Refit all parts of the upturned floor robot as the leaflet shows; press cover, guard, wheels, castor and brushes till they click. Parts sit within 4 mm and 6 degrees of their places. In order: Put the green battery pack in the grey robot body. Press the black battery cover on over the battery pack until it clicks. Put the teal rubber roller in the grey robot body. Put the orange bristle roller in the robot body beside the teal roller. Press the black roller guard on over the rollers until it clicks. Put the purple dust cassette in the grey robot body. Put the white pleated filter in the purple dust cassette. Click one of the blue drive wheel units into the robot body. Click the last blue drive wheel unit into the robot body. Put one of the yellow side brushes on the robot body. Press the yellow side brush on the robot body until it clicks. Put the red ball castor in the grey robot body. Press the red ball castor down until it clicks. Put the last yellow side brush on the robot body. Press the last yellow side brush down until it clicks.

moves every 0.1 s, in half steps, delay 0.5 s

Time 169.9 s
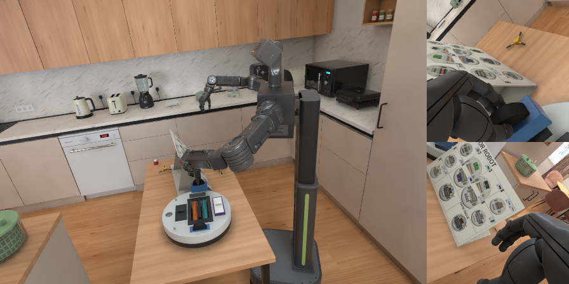C525 R471629669500600500431500428045t513510604i520568605m506568605r492534556l482533550e559594683 L460674511501600499506499400014t512474604i520448605m506448605r492466548l483467544e509604440

hold
hold
L502504499502500499500
L503508500
L503510500503502497500
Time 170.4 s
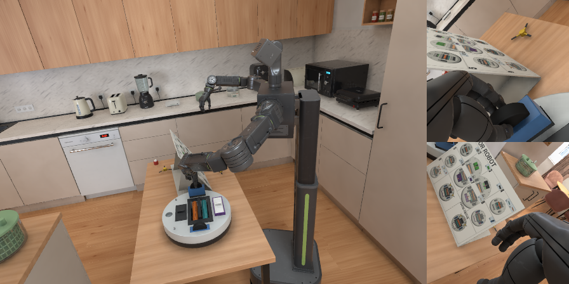C525 R471629669500600500431500428045t513510604i520568605m506568605r492534556l482533550e559594683 L457677510501600499511499401014t512474604i520448605m505448605r491466548l482466543e509605441

L503510500
L503510500
L502510499
L502510499
L502508499
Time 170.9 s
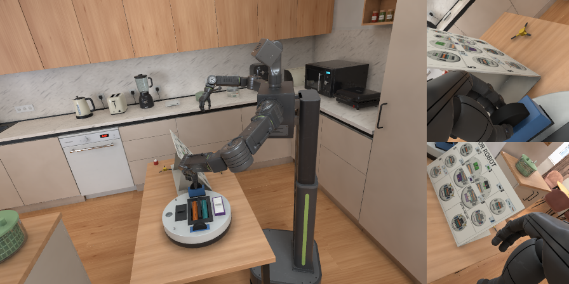C525 R471629669500600500431500428045t513510604i520568605m506568605r492534556l482533550e559594683 L457678510501600500511500401014t512474604i520448605m505448605r491466548l482466543e509606441

L503506500
hold
hold
hold
hold
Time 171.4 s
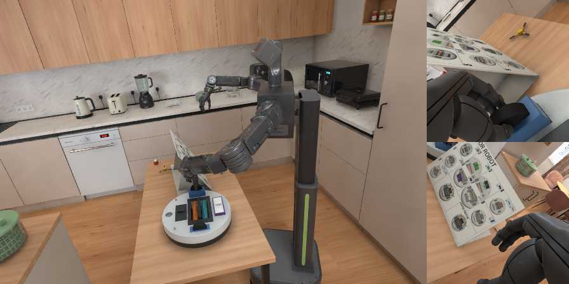C525 R471629669500600500431500428045t513510604i520568605m506568605r492534556l482533550e559594683 L457680510502600501510501401014t512474604i520448605m505448605r491466548l482466543e508607441

L503512500t502480493i499510497m499509496r500498500l500499500
L502524499t504471487i498515494m499514493
L502534499t504469486i498515494m499515493
L502534499i497516494r500500499
L502528499r500500499
L503520500
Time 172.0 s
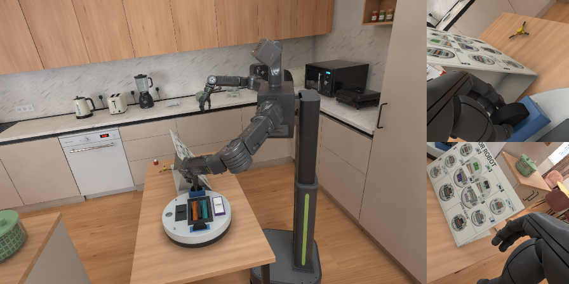C525 R471629669500600500431500428045t513510604i520568605m506568605r492534556l482533550e559594683 L457681510502600501510501401013t512474604i520448605m505448605r491465548l482466543e508607442

L502514499
L502510499
L502512499
L502514499
L502516499
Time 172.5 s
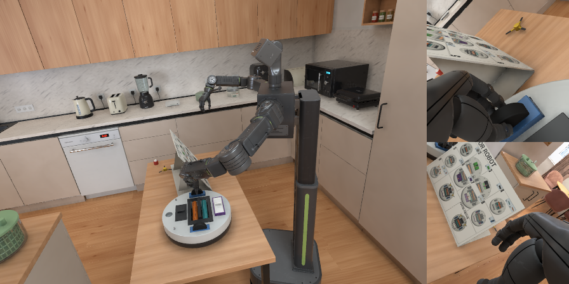C525 R471629669500600500431500428045t513510604i520568605m506568605r492534556l482533550e559594683 L458687510502600501510501400012t512473604i520449605m503449605r492464547l482465543e507610443

L502520499
L502524499
L502528499
L502530499
L502532499e489506509
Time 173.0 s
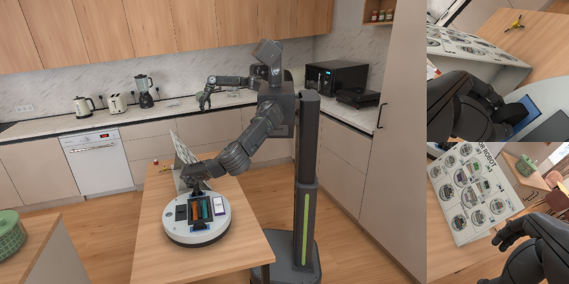C525 R471629669500600500431500428045t513510604i520568605m506568605r492534556l482533550e559594683 L457689510502600501510501401012t512473604i519449605m503449605r492464547l482465543e506610444

L500532497e491504508
Lt504468484m501512494e491506508
L502530496499500498500
hold
hold
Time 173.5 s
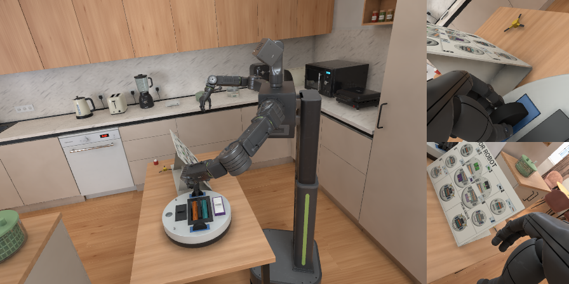C525 R472629669500600500431500428045t513510604i520568605m506568605r492534556l482533550e558594683 L458690510501600501510501401012t512474604i519450605m503450604r492464547l482465543e506611444

hold
L500516497
L500504497
L500496497
R497498497 L500494497
